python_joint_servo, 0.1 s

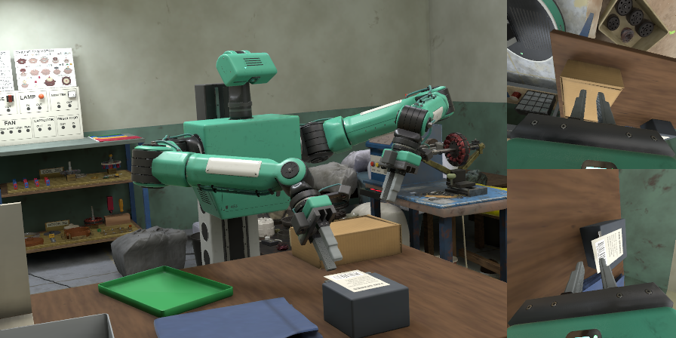R joints 96 25 -99 68 -118 56 -33, 876 -169 95, 70 -1 -71, 71 -2 70, 28. L joints 115 49 -109 103 122 -68 -44, 575 181 134, 0 -41 -91, 100 -1 0, 20. Torso joints 474. Base. Camera 2002 -819 472, -91 40 -14, 41 91 -6
right.servo_j([1.676, 0.437, -1.731, 1.188, -2.065, 0.969, -0.584])
right.gripper.move(0.028)
left.servo_j([2.001, 0.863, -1.903, 1.804, 2.123, -1.186, -0.759])
left.gripper.move(0.020)
torso.move(0.474)
base.move(0.000, 0.000, 0.000)

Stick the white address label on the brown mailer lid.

right.servo_j([1.648, 0.390, -1.726, 1.083, -2.050, 0.930, -0.634])
